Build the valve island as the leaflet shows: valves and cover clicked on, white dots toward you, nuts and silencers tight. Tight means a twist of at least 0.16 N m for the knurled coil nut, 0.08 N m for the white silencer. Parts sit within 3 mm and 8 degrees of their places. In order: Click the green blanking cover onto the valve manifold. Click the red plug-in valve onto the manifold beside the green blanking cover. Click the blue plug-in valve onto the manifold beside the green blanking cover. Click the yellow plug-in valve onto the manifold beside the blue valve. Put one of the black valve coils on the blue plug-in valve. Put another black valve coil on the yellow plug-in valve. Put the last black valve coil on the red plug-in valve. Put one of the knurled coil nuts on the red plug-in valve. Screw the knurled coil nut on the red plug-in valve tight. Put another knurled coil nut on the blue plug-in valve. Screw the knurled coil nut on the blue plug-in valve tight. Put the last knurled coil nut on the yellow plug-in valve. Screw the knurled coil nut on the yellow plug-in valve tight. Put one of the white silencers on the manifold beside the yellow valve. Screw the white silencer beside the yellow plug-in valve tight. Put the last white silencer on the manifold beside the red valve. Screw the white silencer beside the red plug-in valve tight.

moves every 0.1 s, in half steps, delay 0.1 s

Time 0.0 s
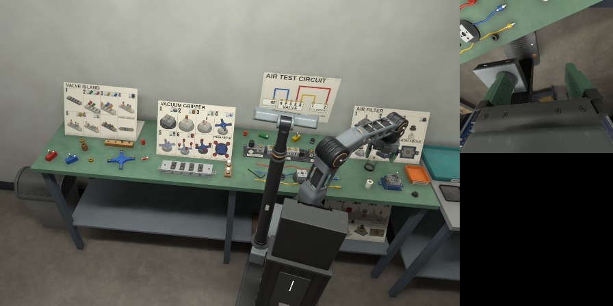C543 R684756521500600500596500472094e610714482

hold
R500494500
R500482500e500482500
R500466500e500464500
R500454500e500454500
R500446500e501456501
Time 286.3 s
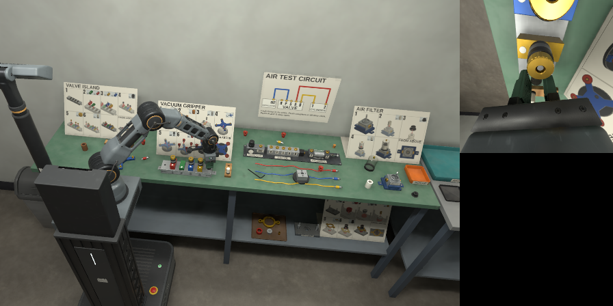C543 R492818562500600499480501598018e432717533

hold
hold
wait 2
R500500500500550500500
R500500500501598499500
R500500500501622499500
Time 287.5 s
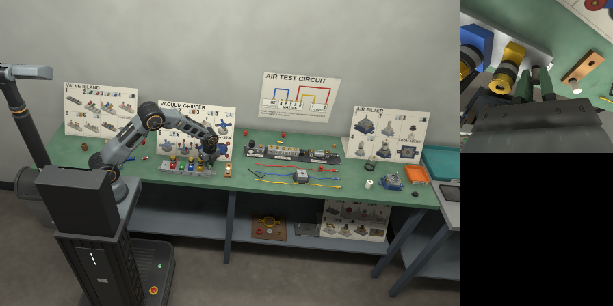C543 R492818562500600499595501532017e432717533

R500500500499622499500
R500500500500622500500
R500500500501622499500
R500500500500622500500
R500500500500622500500
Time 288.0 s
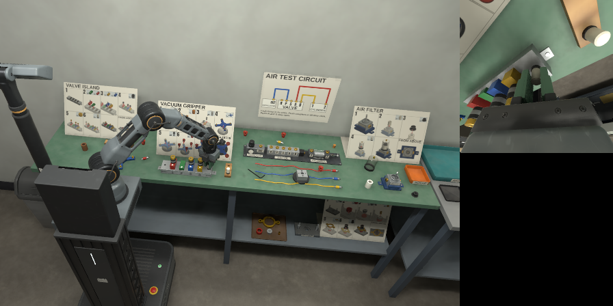C543 R493818562499600499571500430017e432717533

R500500500500622497500
R500500500499624499500
R500500500499624499500
R499500501500622500500
R499500501501622499500
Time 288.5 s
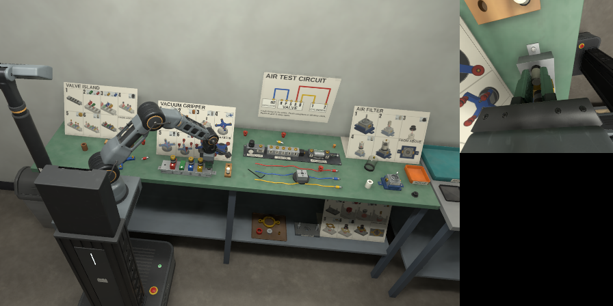C543 R493818562499600499469499405017e432717533

R499500501500622497500
R499500501500622500500
R499500501500622500500
R499500501501622499500
R499500501501624499500
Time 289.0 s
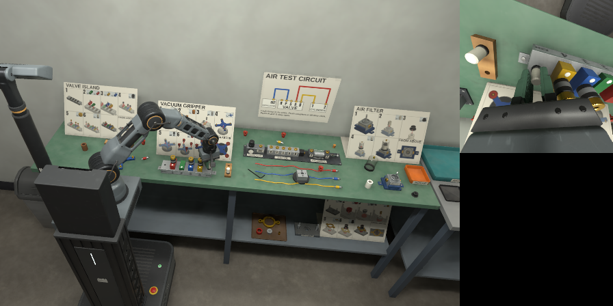C543 R492818562500600499403499474017e432717533

R500500500500624500500
R500500500499622499500
R500500500500614497515
R501500501500574497506
R501500501500528500500
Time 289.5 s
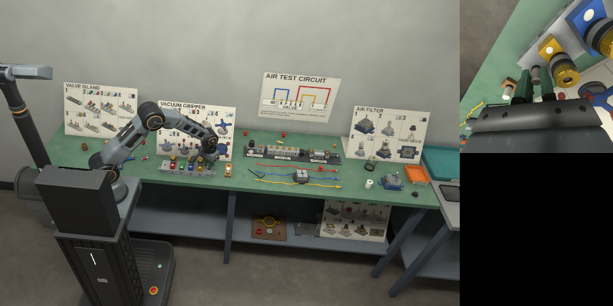C543 R492818562500600499432501573019e432717533

R500500500500504500500
hold
R496500501
hold
hold
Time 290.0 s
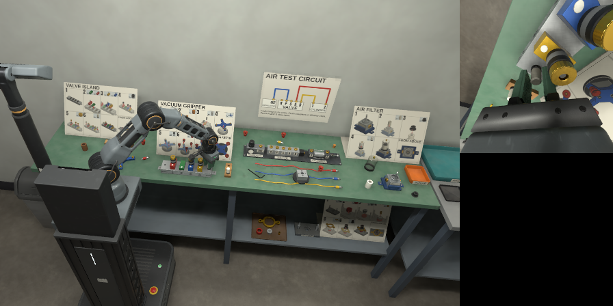C543 R492818562500600499434501575023e432717533

hold
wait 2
R501500499500452500500
R503500500499404501500
R501500499499382501500
R500500500500380500500
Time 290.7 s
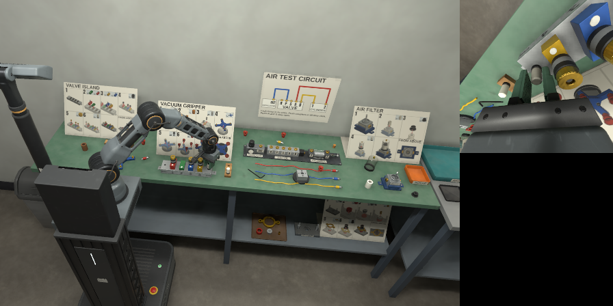C543 R493818562500600499408500540023e432717533

R500500500500378500500
R500500500499378501500
R500500500499380501500
R500500500501380501500
R500498500501380501500
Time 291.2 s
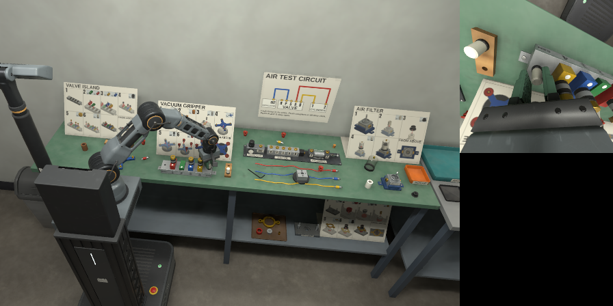C543 R493818562500600499423499437023e432717533

R500500500499378501500
R500500500499378501500
R500500500500380500500
R500500500500380500500
R500500500499380501500
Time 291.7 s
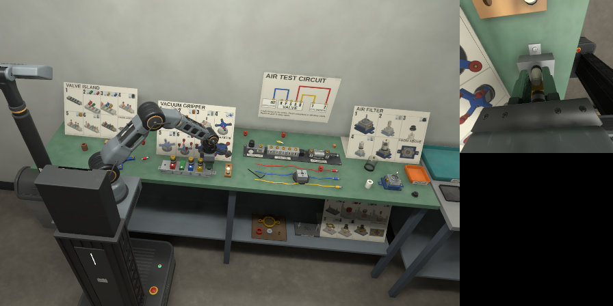C543 R493818562500600499521499402023e432717533

R500500500499380501500
R500500500500380500500
R500500500500378500500
R500500500499378501500
R500500500499380501500
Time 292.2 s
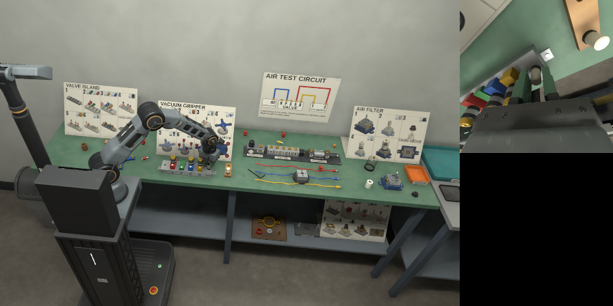C543 R493818562500600499596499473023e432717533

R500500500499380501500
R500498500500380500500
R499500501501380501500
R499500501500380503500
R497500500499388501486
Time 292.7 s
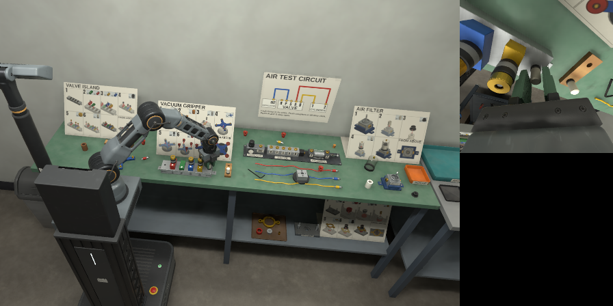C543 R492818562500600499568501573023e432717533

R500500500500428500500
R500500500501472499500
hold
R500500500500500500500
hold
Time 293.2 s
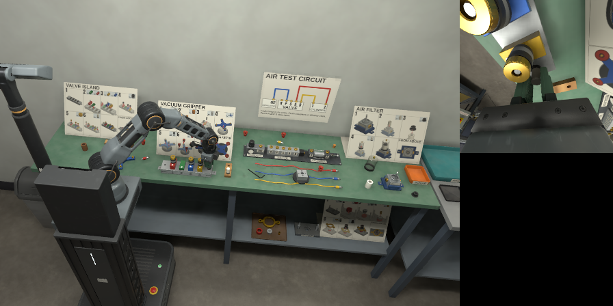C543 R492818562500600499531501595017e432717533

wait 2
R500500500500546500500
R500500500500592500500
R500500500500612500500
R500500500500614500500
R500500500499614499500
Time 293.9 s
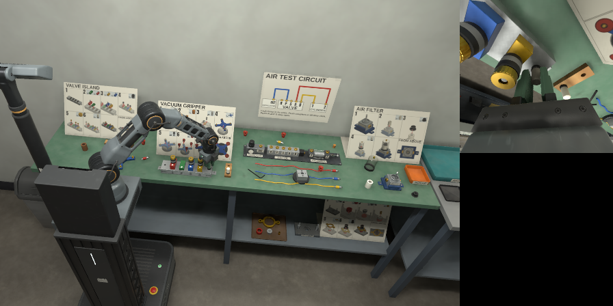C543 R492818562500600499581501559017e432717533

R500500500499614499500
R500500500500614497500
R500500500501614499500
R500500500501614499500
R500500500500614500500
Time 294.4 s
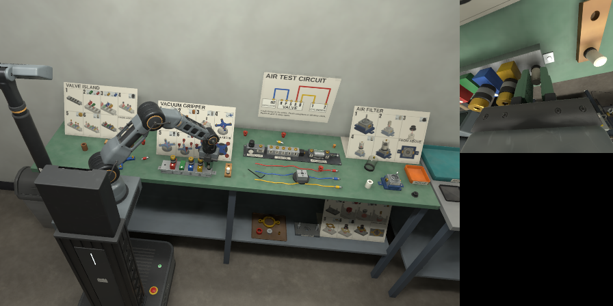C543 R492818562500600499592500461017e432717533

R500500500500614500500
R500500500500614497500
R500500500500614497500
R500500500500614500500
R500500500500614500500
